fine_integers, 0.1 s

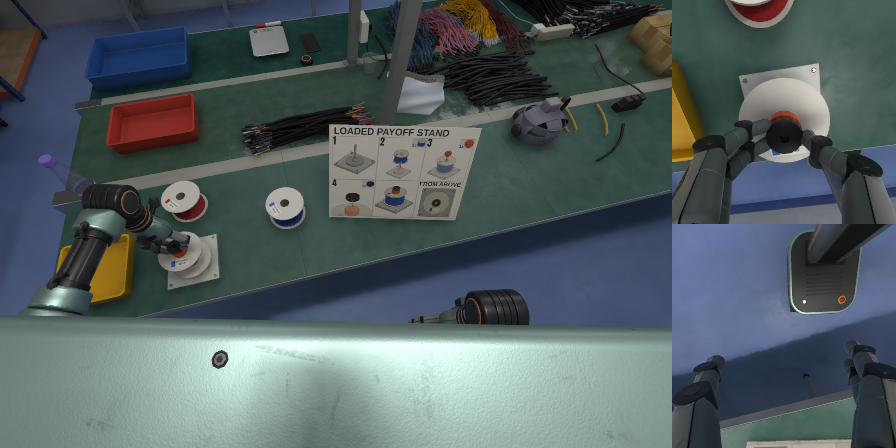R 198 -249 143, 0 0 -100, 0 100 0, 126, tips 0 -75 146, 12 74 147, -12 74 147. L 398 448 127, 0 0 -100, 6 -100 0, 29, tips 0 25 145, 12 -22 146, -12 -20 146. Base. Camera 114 3 842, 45 1 -89, 2 -100 0
19754,-24892,14296,-5,-31415,40,12610,0,-7489,14559,1151,7365,14673,-1151,7365,14673,39773,44821,12735,31383,948,7,2943,0,2547,14462,1151,-2175,14584,-1152,-2037,14637,0,0,0

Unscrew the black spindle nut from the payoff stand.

19743,-24907,14294,-4,-31417,35,12610,0,-7487,14560,1152,7360,14675,-1151,7360,14675,39760,44614,12716,30289,8247,-1,1468,0,-329,13208,1151,-20,13773,-1152,451,13635,3,9,-2
